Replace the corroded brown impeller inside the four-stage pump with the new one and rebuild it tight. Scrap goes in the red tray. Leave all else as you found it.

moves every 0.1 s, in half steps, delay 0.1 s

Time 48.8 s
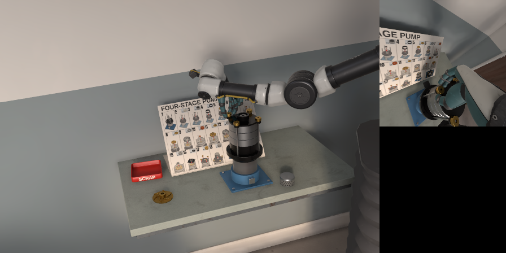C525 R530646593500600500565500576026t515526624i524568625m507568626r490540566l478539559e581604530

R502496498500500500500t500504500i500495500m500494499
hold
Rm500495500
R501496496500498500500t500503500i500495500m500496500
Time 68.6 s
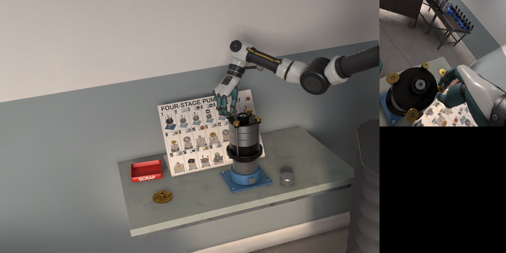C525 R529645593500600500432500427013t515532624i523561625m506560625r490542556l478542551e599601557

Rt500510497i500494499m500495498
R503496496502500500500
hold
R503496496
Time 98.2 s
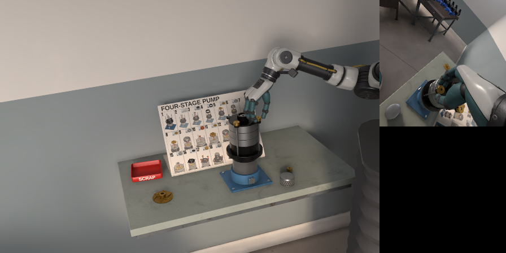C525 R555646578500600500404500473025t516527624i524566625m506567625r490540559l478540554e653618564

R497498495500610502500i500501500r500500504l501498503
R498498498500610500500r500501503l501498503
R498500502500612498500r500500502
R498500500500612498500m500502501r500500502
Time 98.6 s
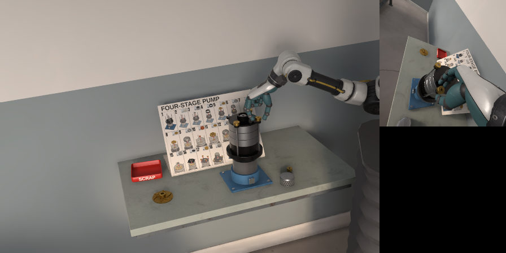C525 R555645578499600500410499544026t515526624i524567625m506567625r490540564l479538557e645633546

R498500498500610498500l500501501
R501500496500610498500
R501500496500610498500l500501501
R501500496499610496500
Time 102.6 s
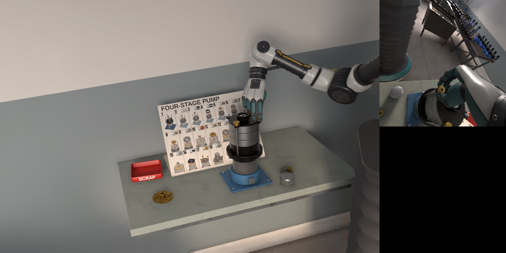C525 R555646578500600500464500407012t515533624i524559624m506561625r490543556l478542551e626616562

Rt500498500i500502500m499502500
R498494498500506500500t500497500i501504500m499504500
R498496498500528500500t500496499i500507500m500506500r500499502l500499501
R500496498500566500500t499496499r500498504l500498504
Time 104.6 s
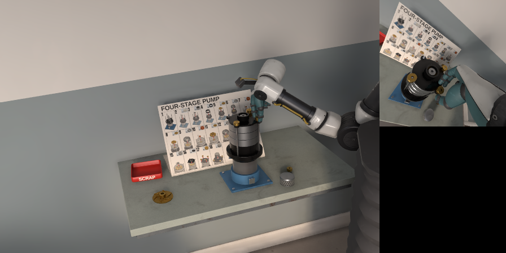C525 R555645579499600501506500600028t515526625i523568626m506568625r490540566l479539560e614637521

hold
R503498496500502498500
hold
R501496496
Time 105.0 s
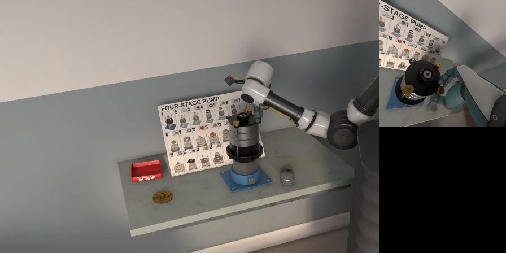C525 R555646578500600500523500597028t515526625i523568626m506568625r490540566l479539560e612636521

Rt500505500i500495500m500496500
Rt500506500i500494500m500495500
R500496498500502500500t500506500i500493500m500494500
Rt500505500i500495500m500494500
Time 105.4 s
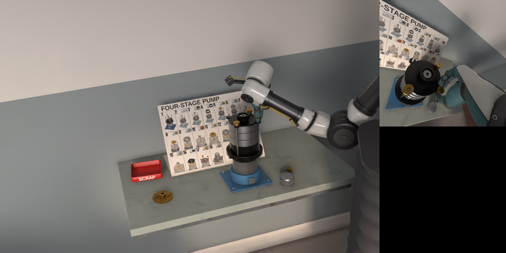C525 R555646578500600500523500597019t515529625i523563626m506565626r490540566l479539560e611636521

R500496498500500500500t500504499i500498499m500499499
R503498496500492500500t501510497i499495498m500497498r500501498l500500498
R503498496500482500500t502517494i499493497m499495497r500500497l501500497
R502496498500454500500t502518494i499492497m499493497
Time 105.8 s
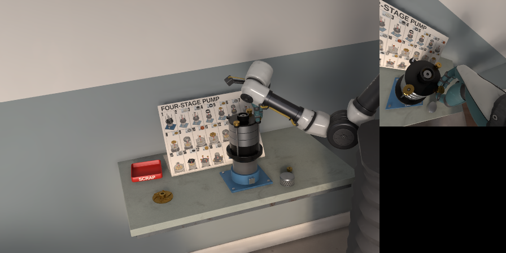C525 R555646578500600500520500598015t515531625i523561625m506562625r490540565l479539559e612636520

R500496498500422500500t502518494i499490497m499492497r500500497l501501497
R502496500500398500500t501518494r500500497
R502496500502390500500l500500498
R500496500502390502500m501495498r500500497l500500498
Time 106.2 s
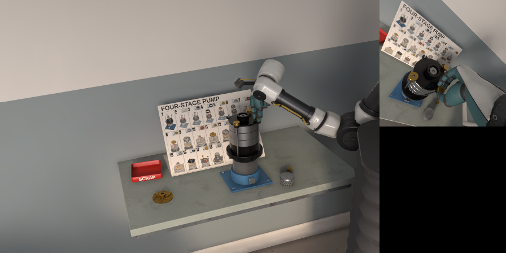C525 R555646578501600500468500595012t517532624i524560625m505560624r490540561l479540555e627640527

R500496498500390502500
R500496498500390500500t499518494r500501497l500501498
R500496498500392500500
R498496498500392500500
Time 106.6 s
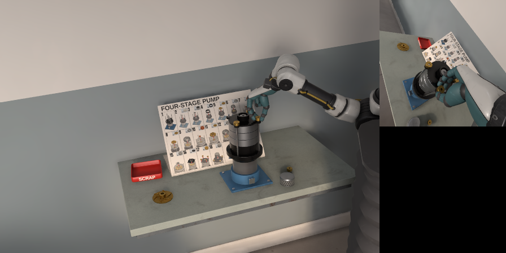C525 R555646578500600501413500549012t517533624i524560625m506560624r490540559l479540553e647631550

R498496498498392500500t498518494r499501498l500501498
R498496498498394500500
R498496498498394502500
R498496498498394502500t499517494i498491497r500502499
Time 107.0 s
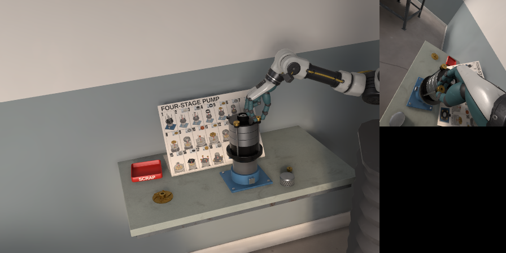C525 R556646578501600501402501479012t516533624i524560625m506561625r490541556l478541551e651617565

R498496498498394500500
R498496498500392500500
R498496498500390500500
R499496496500420500500
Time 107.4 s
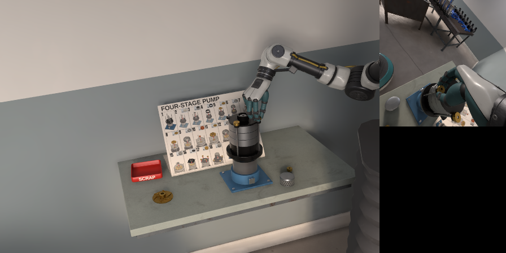C525 R555646579500600500441500420012t515533624i524560625m506561625r490543556l478541551e632617563

R499496496500460500500
hold
hold
R499496496500500500500t499516495i498492497
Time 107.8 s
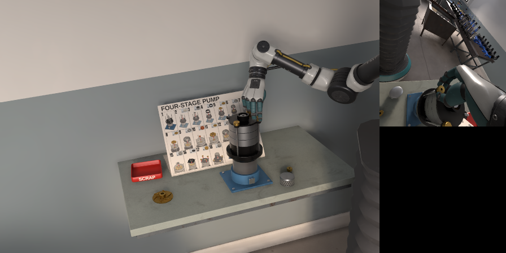C525 R555646579499600500464500407012t515533624i524560625m506561624r490543556l478541551e626616562

Rt500507498i499496499m500498499
R499496496500506498500t500499500i500501500m500501500
R499496496502518498500t500498500i500503500m500503500
R500496498502552498500t500496500i500505500m500505500
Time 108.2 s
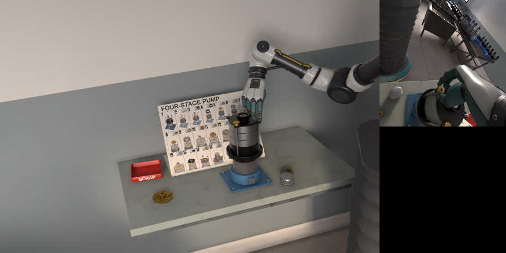C525 R555645578500600499463499407015t516530625i524561625m506561625r490543556l478541551e626616562

R500498498502584500500t499496500i500508500m500506501r500499502l500499502
R504498499500604500500t499496499i500506500r500498506l500498505
R505496497500608502500t499498500r500499504l500499504
R503496496500608502500i499500500r500497504
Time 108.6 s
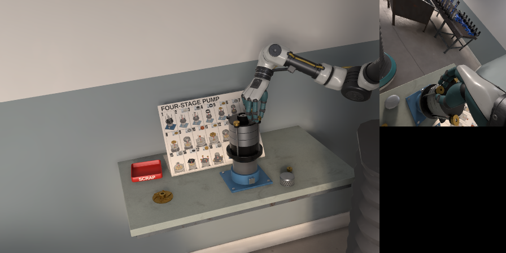C525 R555646578501600500420501441027t515526624i524568625m506567625r490541559l478540554e646616566

R499496496500606502500r500498504l501500502
R497498495500606502500
R496498497502608500500l500500502
R498498498502612500500r500500502l500500502
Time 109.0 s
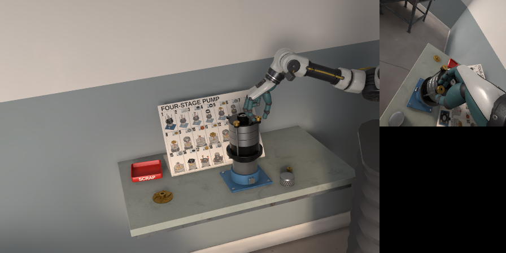C525 R555645578500600499400500508027t515525625i524568625m506567625r490539564l479540557e653624558

R498498500500610500500
R498500500500610500500m500502500r500501501l500500502
R498500498500612498500m500501500r500501501
R501500496501612496500
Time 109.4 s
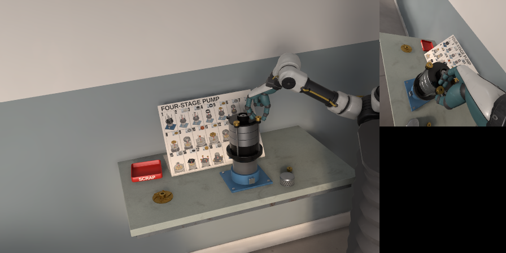C525 R555645579498600500432499573027t515525625i523568625m506568625r490540565l478540559e635639534

R501498496501610496500l501499501
R501498496501610496500
R501498496500606498500
R499498496500574498500
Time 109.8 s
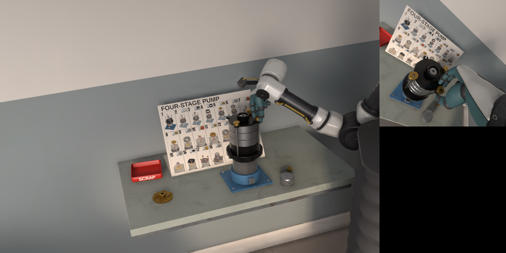C525 R555645578499600500499500600027t515525625i523568625m506568625r490540566l479539560e615637521

hold
R501496496
hold
R503496496500500500500
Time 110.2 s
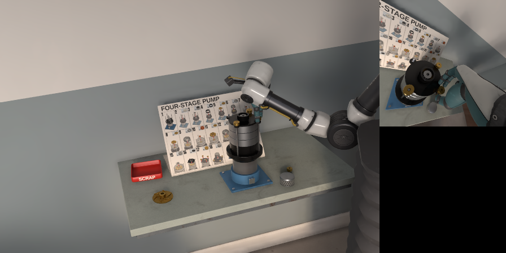C525 R555645578500600501522500597027t515525625i523568625m506568625r490540566l479539560e611636520

hold
hold
R500496498500502500500t500506500i500495500m500495500
hold
Rt500506500i500495500m500495500
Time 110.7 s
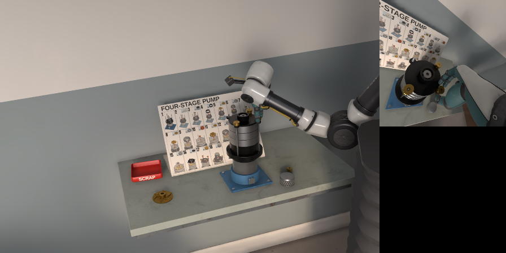C525 R555645578500600500523500597023t515528625i524565625m506566625r490540566l479539560e611636520

R501496496500498500500t500505500i500495500m500495500
R501496496500490500500t501505498i500498499m500498499r500500499l500500499
R503498496500478500500t501511496i499496498m500496497r500500497l500500498
R502498498500448500500t502517494i499493497m499493496l501500497
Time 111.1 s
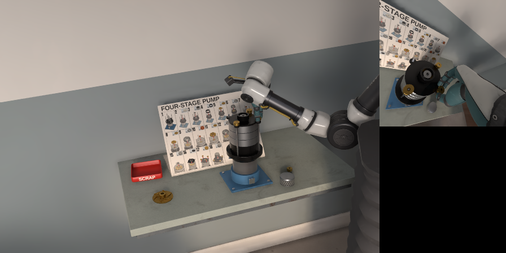C525 R555645578500600500519500598015t515531625i524561625m506562625r490540566l479539559e613636521

R502496498500416500500r500500497
R502494500500396500500t501516495m500493498r500500497l501501497
R502496500500390500500r500500497
R500496500502390500500r500500497l500500498
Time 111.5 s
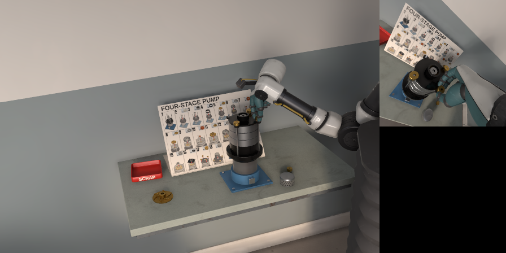C525 R555646578500600500465500594013t516533624i524560624m506561624r490540562l479539556e628640528

R500496498502392502500t499517494r500500497l500500498
R498496498500392502500
R498496498498390500500r500501497l500501498
R498496498498390500500
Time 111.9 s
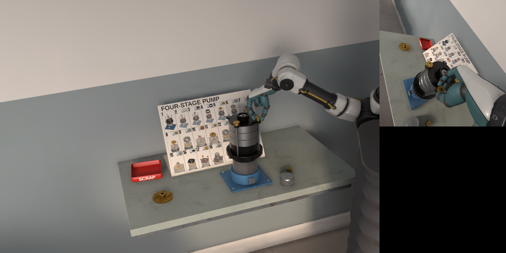C525 R555646578500600501411500546013t516533624i524560625m506561625r491540559l479540554e648630551

R498496498498392500500
R498496498498394502500t500516495r499501499l500501499
R498496498498396502500
R498496500500394502500
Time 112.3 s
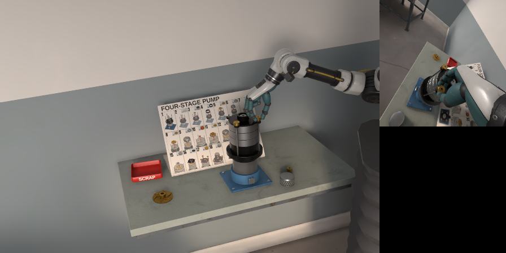C525 R555646578501600501403501475013t514533624i524560625m506562625r490541557l479541552e651617565

R498496498500392500500m499492497r500501499l500501499
R498496498500392500500
R498496498500394500500
R499496496498426500500
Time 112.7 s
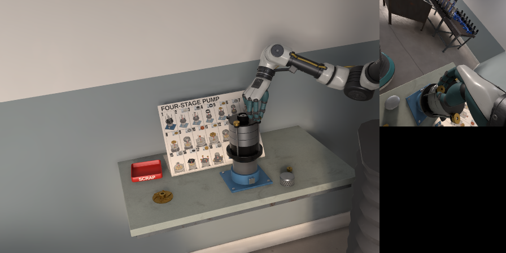C525 R555646579500600501443500418012t514533624i524561625m505562625r490542556l478542551e631617563

hold
hold
hold
R499490496502506500500
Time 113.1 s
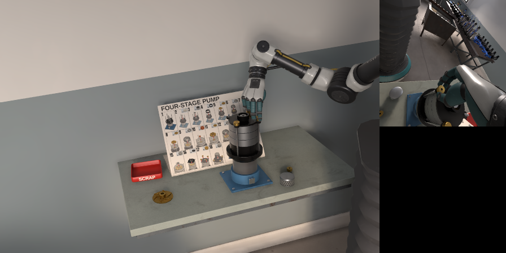C525 R555645578500600499464499407012t515533624i524560624m505561625r490542556l478542551e626616562

R499486496502512500500
R499486496
hold
hold
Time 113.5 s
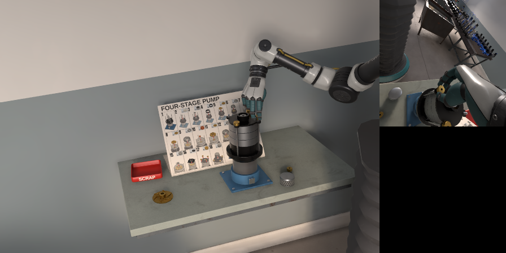C525 R555644578499600500460500408012t515533624i524560624m505561625r490542556l478542551e627616563

hold
R501486496500516498500
R502472500500532498500
R509452514500548500500
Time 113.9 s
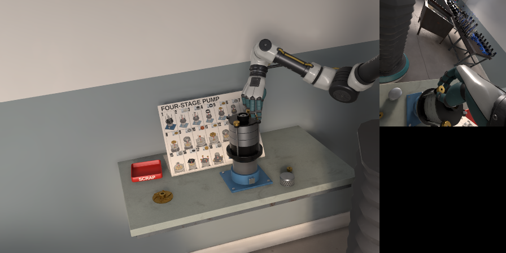C525 R555643578500600500455500411012t515533624i524560625m505561625r490542556l478542551e630615564

R522444535500558500500
R540464569500562500500
R553498596500562500500
R557536607500564500500
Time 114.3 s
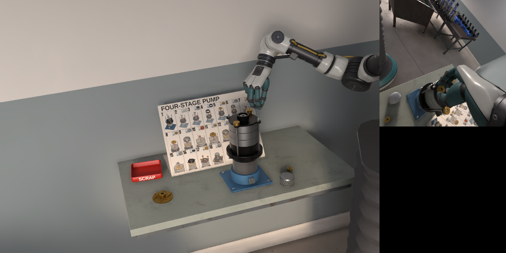C525 R560635588500600500425500434012t514533624i524560625m505561625r490542556l478542551e648605574

R550562597500568502500
R539592575502570500500
R525612550502566500500
R515628529502562500500
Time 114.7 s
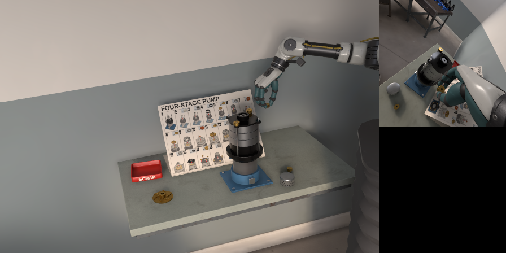C525 R569649606500600500404500474012t514533624i524560625m505561625r490542556l478542551e662599575

R510634520502560500500
R509638516502560500500
R509636514502560500500
R509634514502558500500
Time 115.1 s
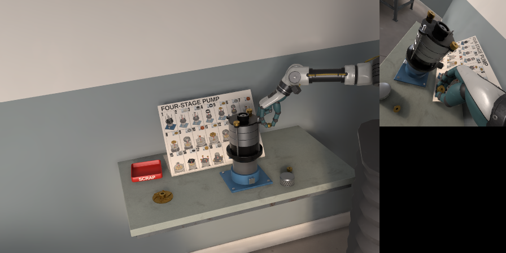C525 R572675611500600500401500514012t514533624i524560625m505561625r490542556l478542551e662617564

R508632514502556500500
R504624509502548500500
R501606504502536500500
R498580500502520498500
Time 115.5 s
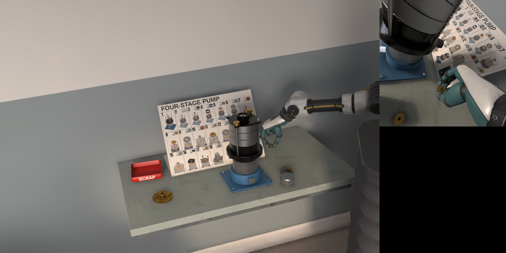C525 R574700614499600500412499547012t514533624i524560625m505561625r490542556l478542551e652630551

R497558495i498493498m501493496r500501500
R497536495
R499522496
R499508496
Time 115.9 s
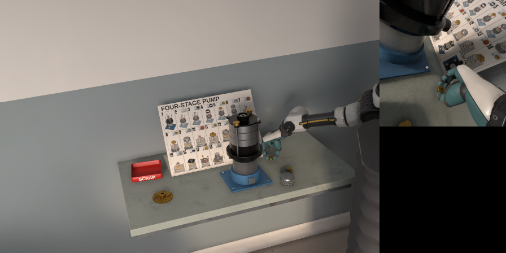C525 R574711614500600500415500553013t514533624i523561625m506562624r490543556l478542551e645632548

R499502496
hold
hold
hold
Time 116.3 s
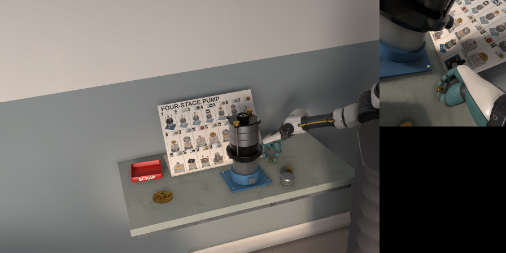C525 R573712614500600500415500552013t514533624i523561625m507562624r490543556l478542551e645633548

Rt501508498i499496499m500496499
Rt501500500i500499500m500499500
Rt500498500i500502500m500502500
Rt500496500i500504500m500504500
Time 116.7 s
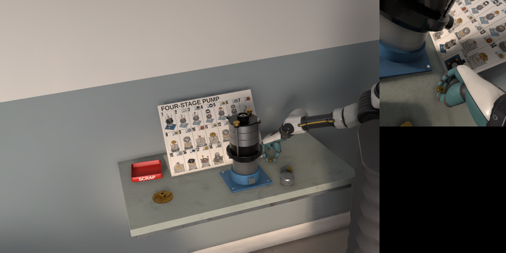C525 R573712614500600500415500552015t514532624i524561625m506563625r490543556l478542551e645633548

Rt500492500i500508500m500508500r500499502l500499501
Rt501492500i500509500m500509500r500498504l501498505
Ri500505500m500504500r500499503l500499503
Rt501498500r500499506l501498504
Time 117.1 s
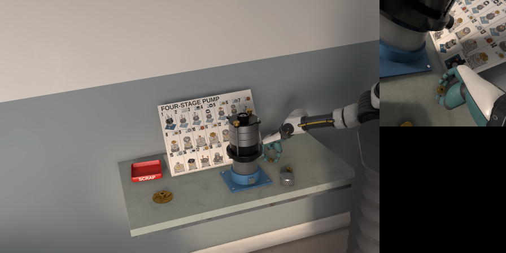C525 R573712614500600500415500552032t515524624i524570625m507571625r490541559l478540554e644633548

Rl501498503
Rr500499505l501498503
R500484498r500500502l500500502
R500466498r500500502
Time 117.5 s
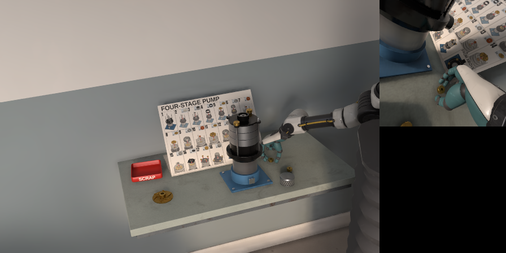C525 R573712614500600500415500552031t515523624i524570625m506570625r490540564l479538558e645633548

R500438498500508500500l500500501
R501410496500518500500l500500502
R501384496500530500500
R501370496500538500500
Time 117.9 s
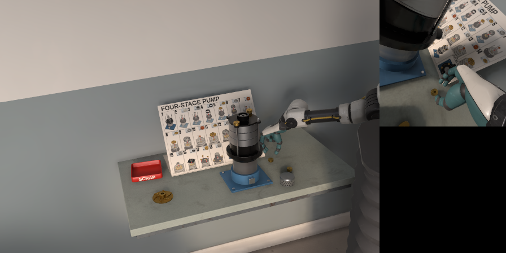C525 R573696614500600501421500561031t515524624i524570625m506570625r490540566l478539560e655631550

R500364498498542500500
R500358498498544500500
R498360498498544500500
R498358498500544500500
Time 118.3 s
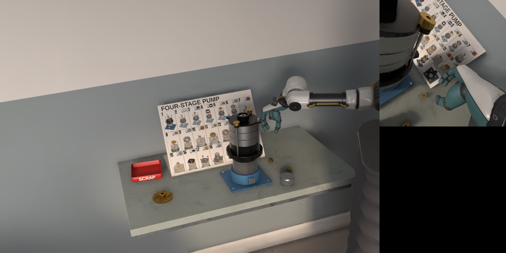C525 R574670614500600500442500581031t515524624i524570625m506570625r490540566l478539560e661624558

R493360495500546500500
R488364488500548500500
R471382470498550500500
R451410448498550500500
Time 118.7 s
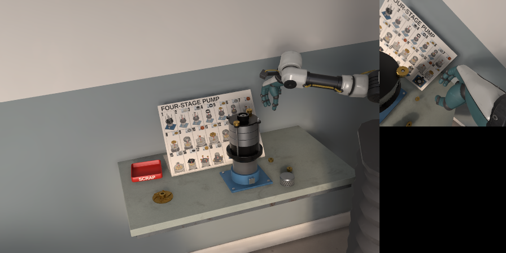C525 R572644612499600501471499596031t515524624i524570625m506570625r490540566l478539560e652621561

R432442430498548498500
R417468413498546498500
R409486403498542498500
R404498396498542498500
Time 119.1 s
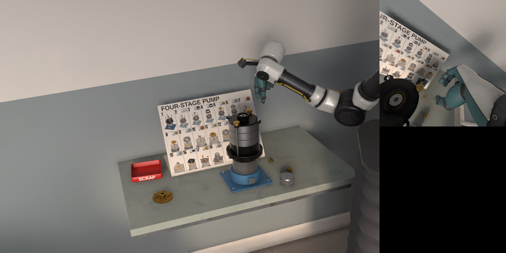C525 R558636597499600500502500600031t515524624i524570625m506570625r490540566l478539560e618631540

R406498396500542498500
R411496401500540500500
R421496411500536500500
R441504436500526500500
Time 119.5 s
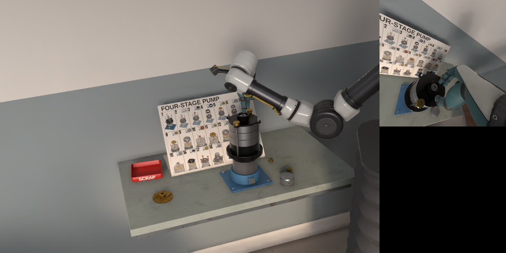C525 R540636578500600500529500596031t515524624i524570625m506570625r490540566l478539560e595625520

R464512456500516500500
R484510479500508500500
hold
hold
